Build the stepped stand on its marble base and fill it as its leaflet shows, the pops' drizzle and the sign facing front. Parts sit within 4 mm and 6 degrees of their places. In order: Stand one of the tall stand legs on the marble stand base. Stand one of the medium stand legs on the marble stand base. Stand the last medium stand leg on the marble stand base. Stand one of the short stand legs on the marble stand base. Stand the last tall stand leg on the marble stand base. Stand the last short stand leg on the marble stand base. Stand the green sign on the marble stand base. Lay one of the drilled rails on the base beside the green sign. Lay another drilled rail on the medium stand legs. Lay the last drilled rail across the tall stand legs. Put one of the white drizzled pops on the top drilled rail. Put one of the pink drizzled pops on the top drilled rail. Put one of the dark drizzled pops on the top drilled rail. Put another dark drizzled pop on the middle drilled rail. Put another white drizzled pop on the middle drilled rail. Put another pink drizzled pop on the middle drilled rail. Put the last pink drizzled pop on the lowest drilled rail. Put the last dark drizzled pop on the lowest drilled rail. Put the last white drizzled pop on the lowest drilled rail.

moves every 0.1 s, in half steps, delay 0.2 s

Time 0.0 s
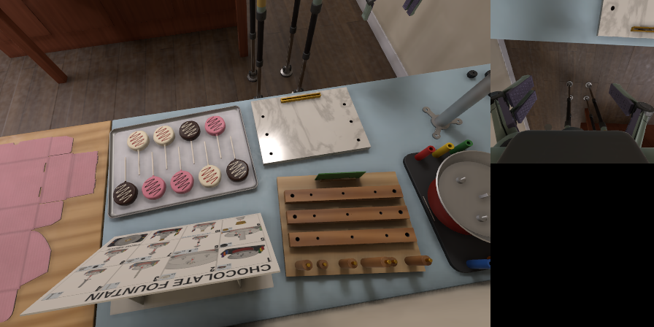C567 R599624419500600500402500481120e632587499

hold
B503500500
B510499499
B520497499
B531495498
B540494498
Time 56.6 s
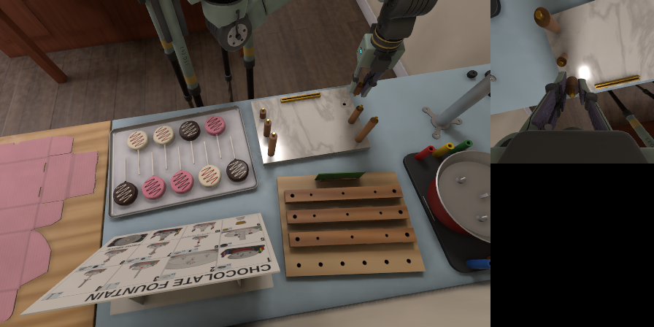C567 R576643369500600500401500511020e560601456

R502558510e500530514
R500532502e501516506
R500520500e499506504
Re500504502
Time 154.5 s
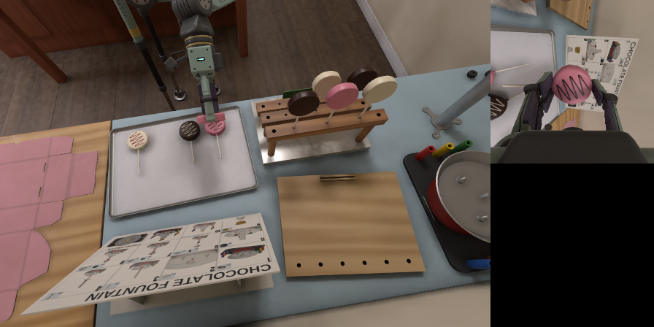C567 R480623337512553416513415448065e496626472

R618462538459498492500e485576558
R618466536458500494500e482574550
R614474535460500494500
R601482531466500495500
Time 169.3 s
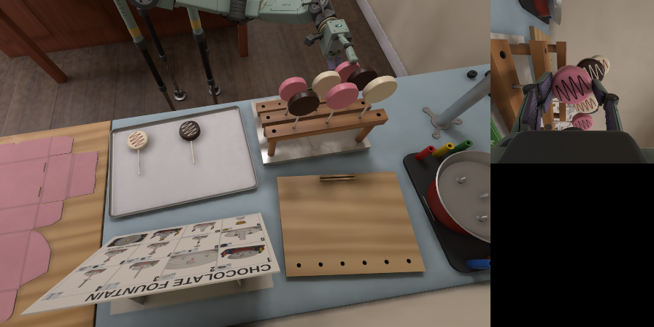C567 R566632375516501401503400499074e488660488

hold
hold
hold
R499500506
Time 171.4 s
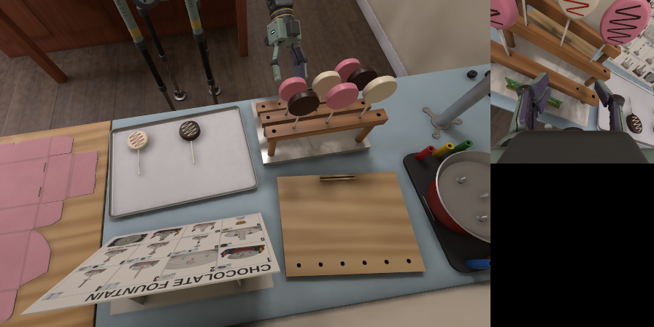C567 R523642377513559420411471464079e488635506

R407520470540548459500e520430446
R407518470540550461500e520432436
R405522470540554465500e517438426
R407520470539556469500e513440415
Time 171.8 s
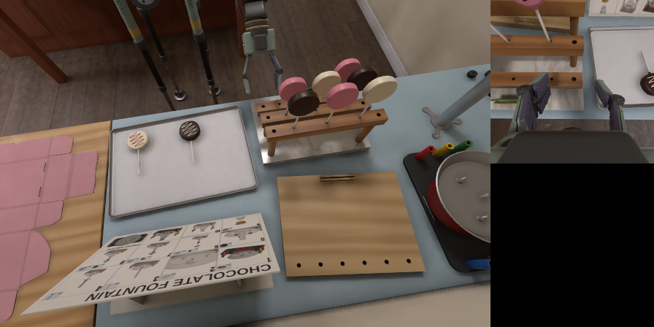C567 R503646371510577436401508494079e493620496

R404522468540560474500e508442404
R406520468538560477500e503450397
R405522470537562479500e498458393
R403522469537564483500e492468388
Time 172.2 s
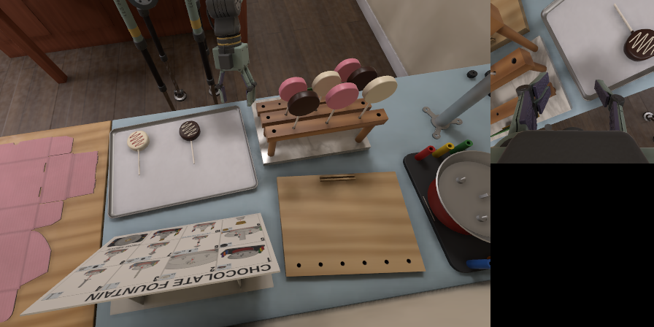C567 R483650365506590457411525539079e495609477

R407524470536562487500e486480387
R405524470536566491500e479488382
R409526472533562495500e474496387
R421526476527554498500e474504405
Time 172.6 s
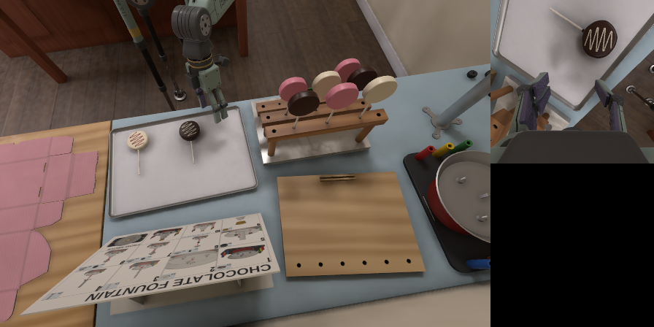C567 R463655358503598481442517580079e492604452

R442526481520542501500e477510426
R464524487514528502500
R483514493506514501500
R494504499
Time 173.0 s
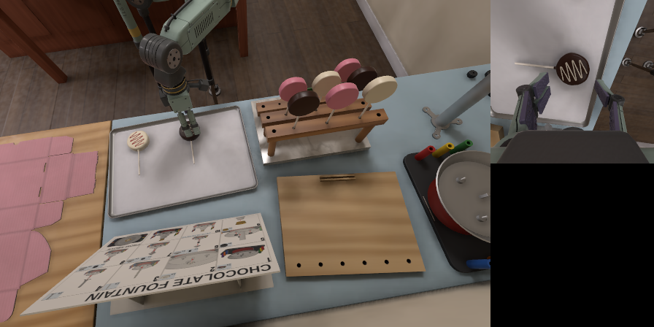C567 R449661354500600499475501597079e487605435

hold
hold
R500518500
R500536500
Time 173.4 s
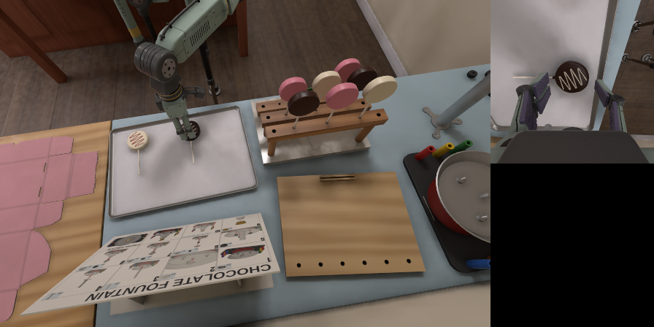C567 R447662353500600500479500598079e486605435

R500544500500502500500
R500538500
R500524500
hold
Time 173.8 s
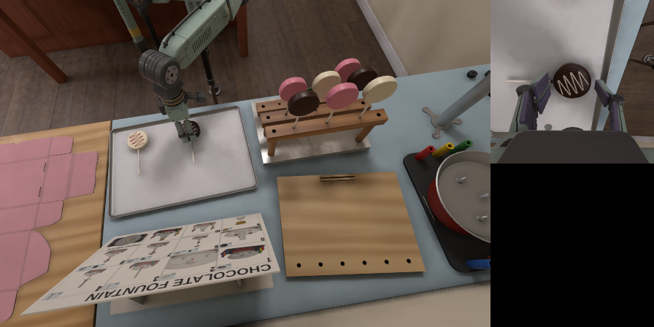C567 R447669353500600500480500598079e487610434

hold
R500498500500500500483
hold
R500500500
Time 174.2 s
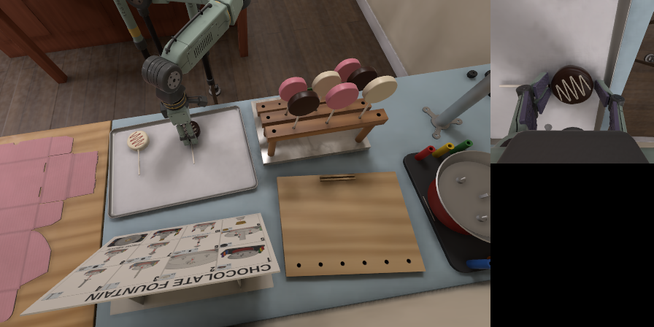C567 R447671353500600500480500598079e487611434

hold
hold
hold
hold
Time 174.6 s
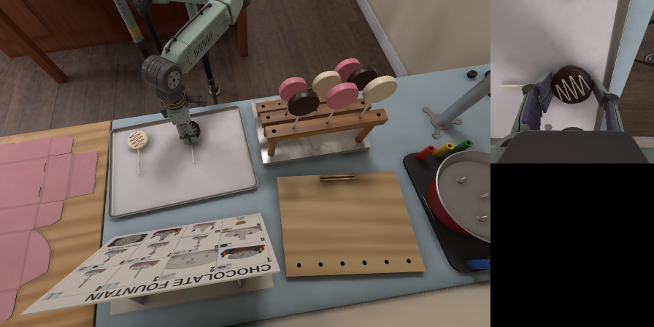C567 R447671353500600500480500598068e487611434

hold
R500484500500498500500e498486502
R500466500496492499500e499472510
R504450499488476500500
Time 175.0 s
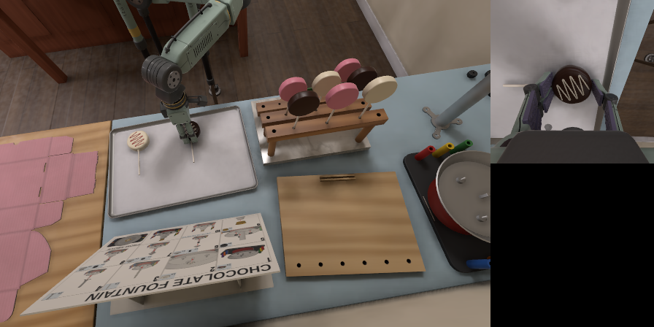C567 R447670353500600500480500598065e487610434

R510446499480460499500
R522442503473448502500
R532440505469440505500e516474571
R544444506466436509500e517480579
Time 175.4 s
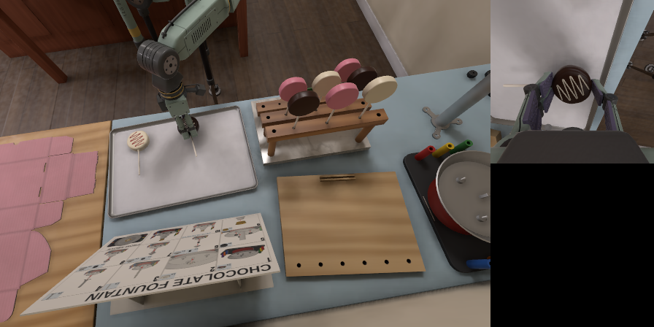C567 R448660353502599489460510591065e489604442

R551448508466436511500e516488583
R557454511465436517500e515500587
R559460511465440519500
R565462512464440523500
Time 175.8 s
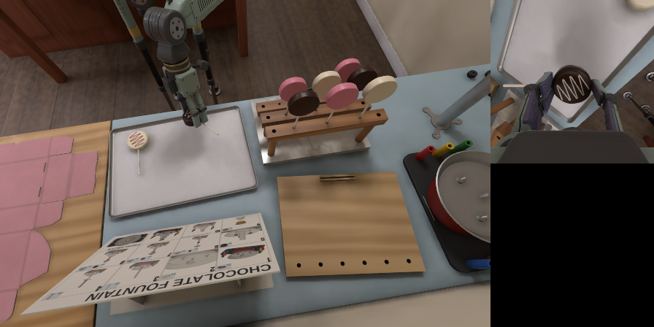C567 R458649355505594467423525559065e492601459

R569464512464442527500
R571468513463446529500e506538584
R575472513463448533500e502544583
R577472515462450537500e498554579
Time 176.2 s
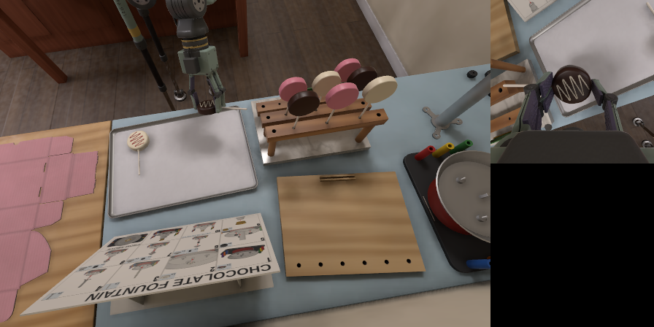C567 R472641357508584446403518514065e494607477

R581474516462452539500e496562570
R584474517460452541500
R584478517459456542500
R584480517461460547500
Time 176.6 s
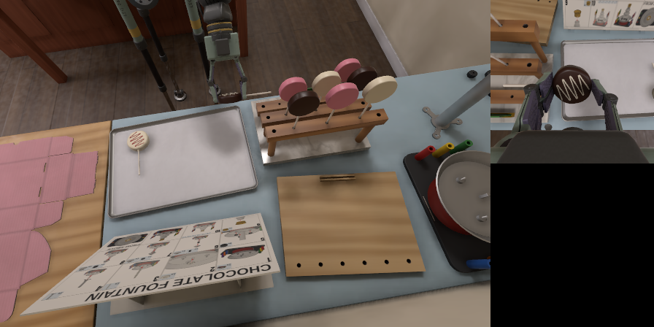C567 R488635360510569428403490477065e494620492

R586478517460464549500e485582536
R588478519460466551500e481580532
R586480519458468552500e481578521
R586480519458472554500e482576511
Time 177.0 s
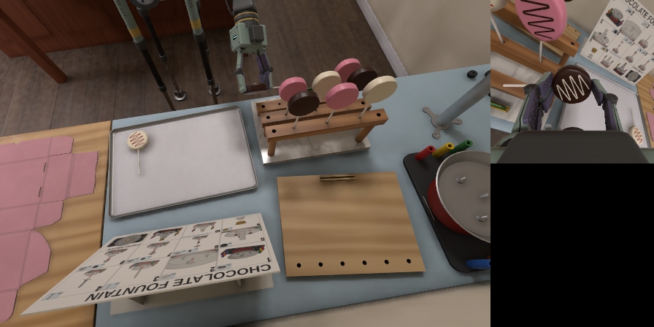C567 R506630364512550414423450460065e491637500

R586480517458476554500e482576501
R588480519457480556500e483570489
R584482519459484557500e484564484
R578486518462488555500e487556476
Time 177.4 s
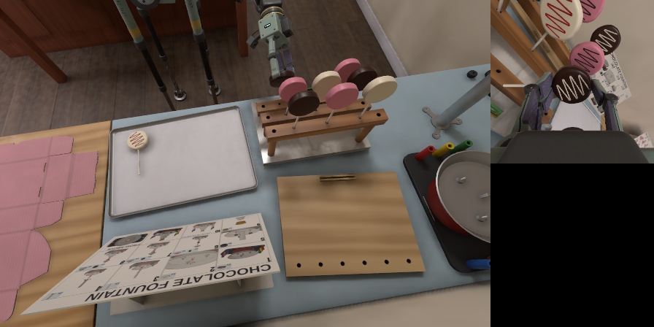C567 R525626368514527405459414469065e487653501

R571488515464492549500e490546474
R555494510472494538500e491538476
R537502508482496524500e492528483
R518506505490498511500e493518491
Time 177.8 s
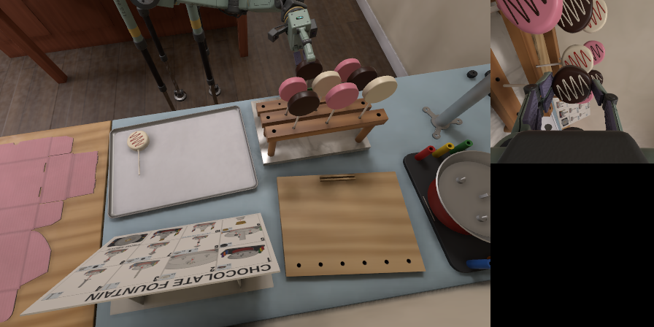C567 R541623371515507401497400493065e485663496

R506510503
R500508500500500500500
hold
hold
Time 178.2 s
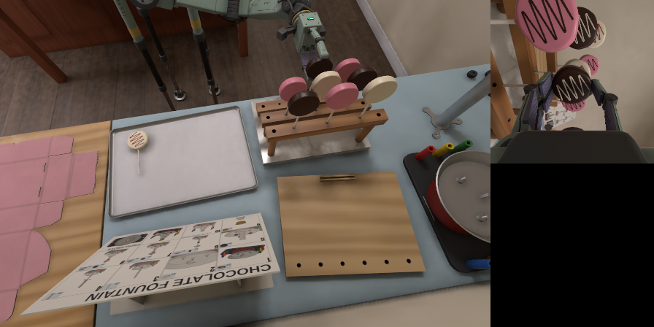C567 R544625372516502401504400499065e483666495

hold
R500504502
R500510502
R500514502
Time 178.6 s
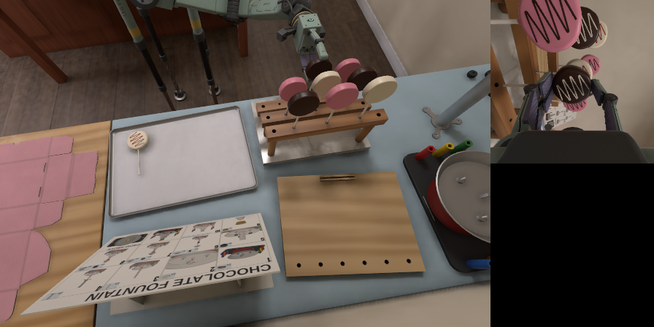C567 R544625372515502401505400499065e483666495

R500514500
R500512500
R500512500
R500508500
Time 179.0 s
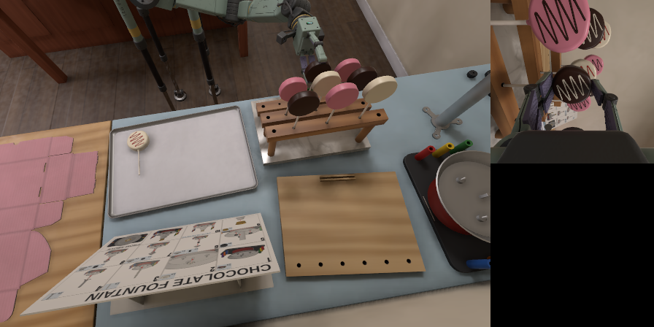C567 R544628372515502401505400499065e482668494

hold
R500500500
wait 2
R500506500
R498512500
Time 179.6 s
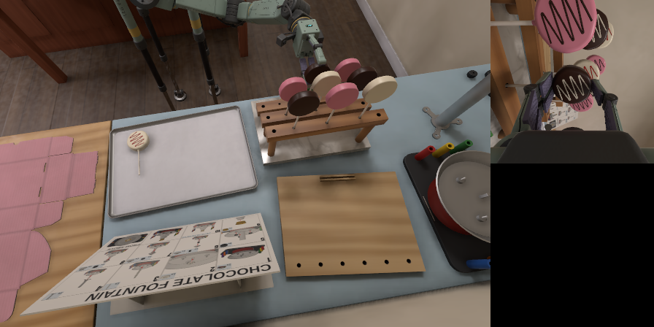C567 R544629372515502401504400499065e482669494

R498516500
R500512500
R500506500
R500502500
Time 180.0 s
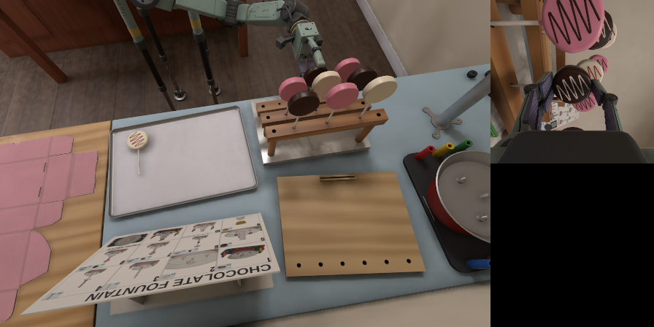C567 R544632372516502401504400499065e481670494

hold
hold
R500500500500500500519
hold
hold
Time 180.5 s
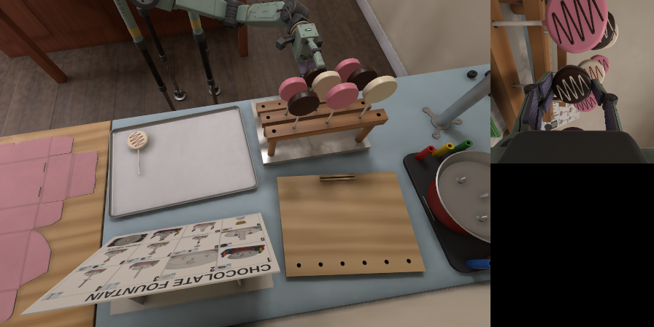C567 R544632372515502401504400499065e481671494

hold
hold
hold
hold
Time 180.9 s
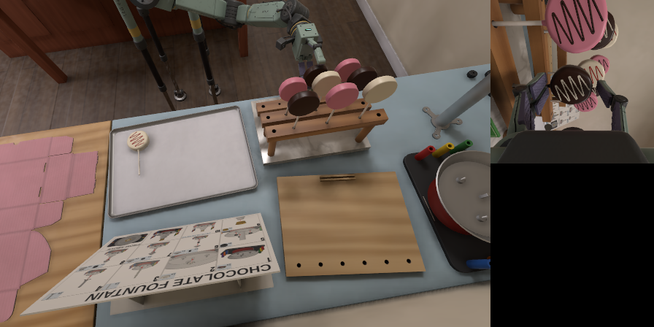C567 R544632372515502401504400499084e481671494

hold
hold
R499500508
R498500516
R498500528e493502521
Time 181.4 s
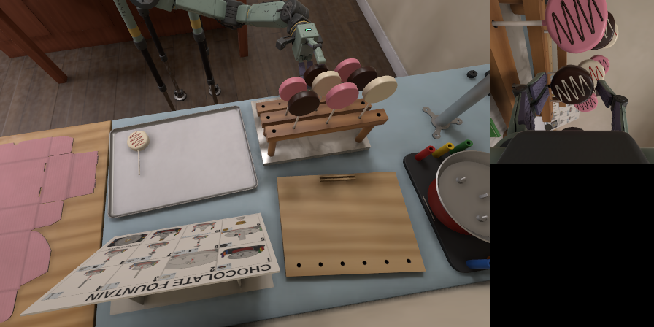C567 R544632373515502401504400499084e481671494

R495500534502500498500
R487502534508500487500
R472504526518502474500
R451510515528506460500
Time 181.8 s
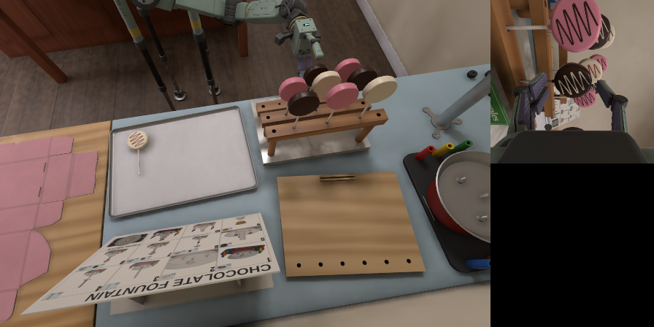C567 R542632379516504401501400496084e479671499

R429514504538510449500e502462543
R412516493541512441500e508450542
R405518486543516442494e513442532
R400520481545522442500e521434519
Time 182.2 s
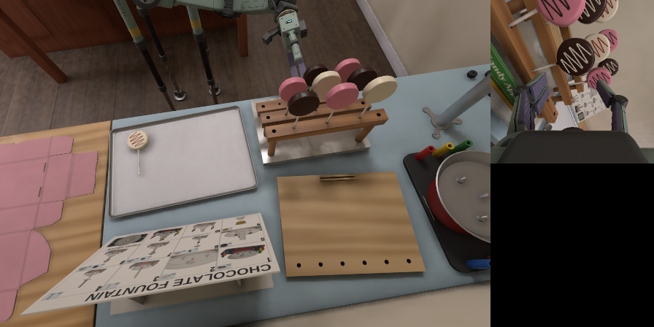C567 R529635380515522404466410474084e479665507

R400518477543524444500e525430510
R395520474543530444500e531422496
R393520472544534446500e535414481
R393520470544536450500e539406467
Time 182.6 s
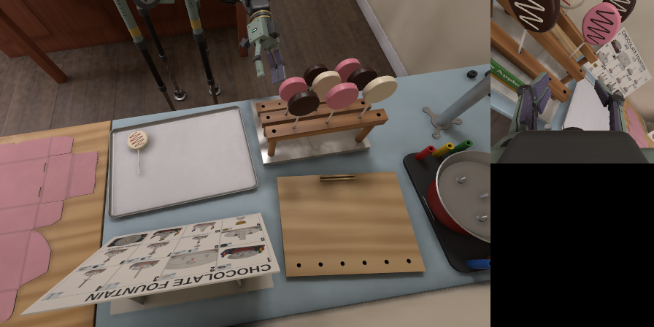C567 R510638377514543411432439460078e482655510

R394520468542538452500e538400449
R392522468541542454500e536404437
R390518465541548456500
R390520465540550459500e525406401
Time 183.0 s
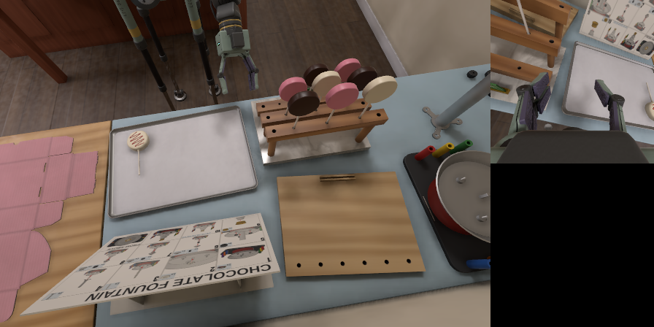C567 R485643369512566426405487473078e491630500

R390520465540552463500e516408391
R388520465540554465500e506414378
R392520466539556469500e495428370
R392520466538558473500e484442364
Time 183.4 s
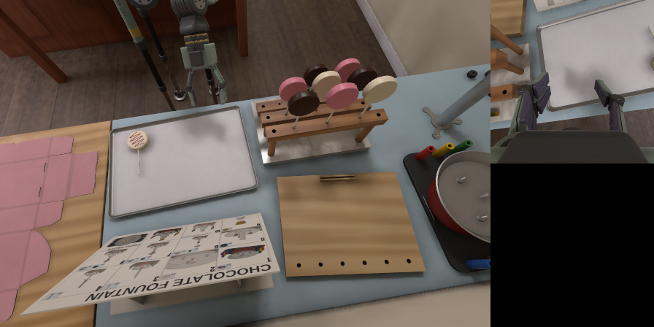C567 R464647363509581442401515506078e495615484

R388522467538562475500e473452358
R388520465537564479500e463466357
R390522465537564483500e454480360
R390524465536566487500e444494362
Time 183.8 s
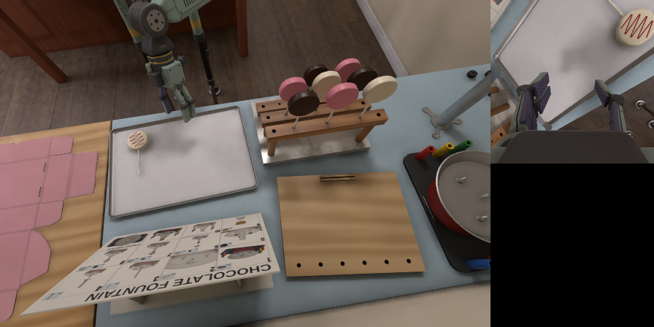C567 R438652355505594466422525557078e490601447

R392526468534566491500e436504371
R398526469531562496500e434514385
R409526472527554498500e436520401
R436524480518540501500e451518432
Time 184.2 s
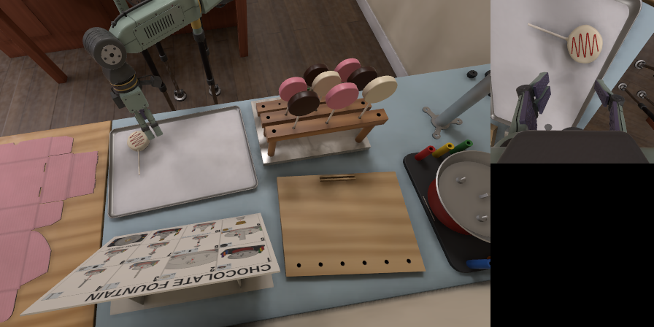C567 R415657348501599490460510591078e476601420

R455522487512528502500e466518455
R479514493
hold
R502500500500500500500
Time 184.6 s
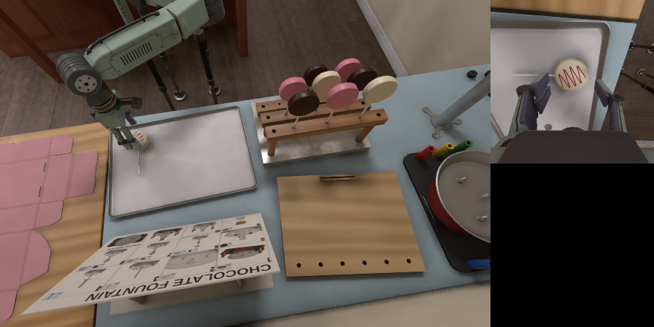C567 R405662345500600500480500598078e469604410

hold
R500500500
R500502500
R500516500
R500534498
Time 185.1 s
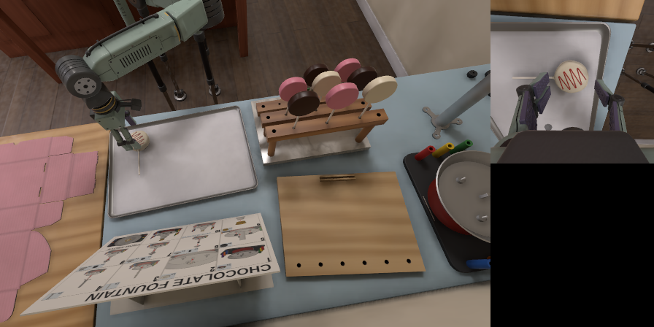C567 R405662345500600500480500598078e469605409

R500544498
R500542500
R500526500
hold
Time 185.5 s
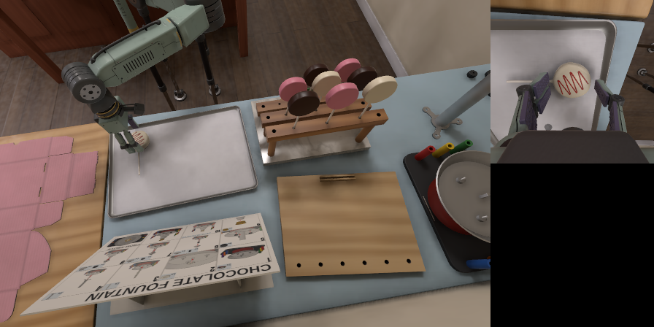C567 R405669344500600501480500598078e469609408

hold
R500498500500500500484
hold
R500500500
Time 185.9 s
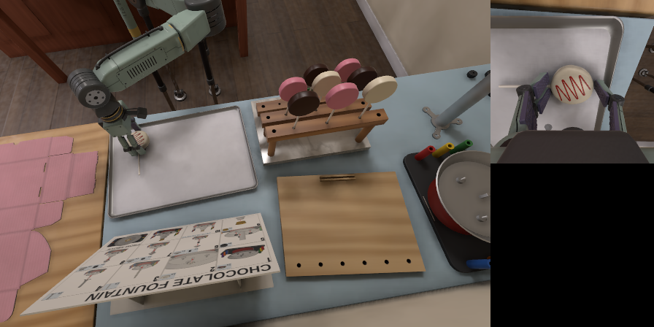C567 R405671345500600500480500598078e469610408

hold
hold
hold
hold
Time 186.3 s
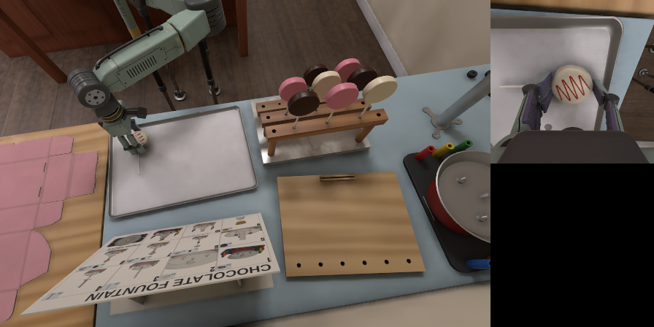C567 R405671345500600501480499598067e469610408

hold
R500486500498500500500e499484504
R504472501496496499500
R516464504490482499500
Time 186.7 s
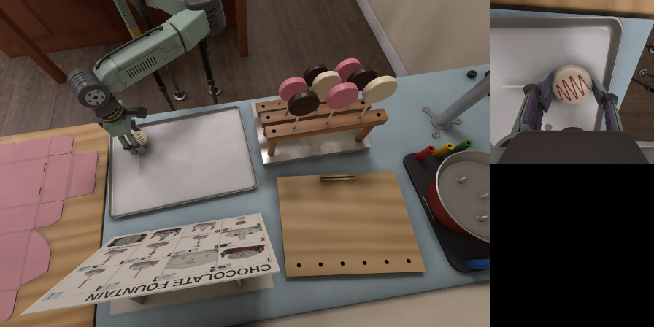C567 R405670345500600500480500598066e469609408

R531466509484468500500
R551466512477454503500
R568464516471442504500e552470583
R580460520469436507500e556470599
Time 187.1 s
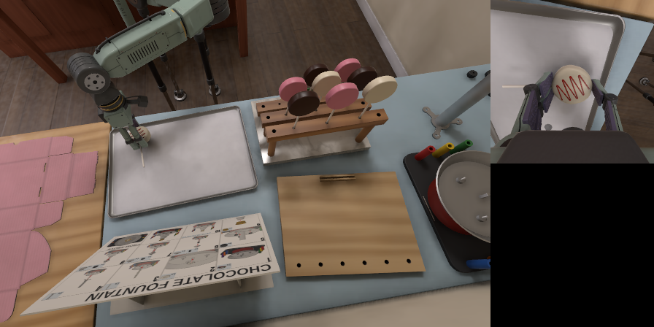C567 R411663346501599489460511591065e475604416

R582462522468436511500e551478605
R584464521465436515500e549494608
R586466521465438517500e544504612
R588464523465438521500
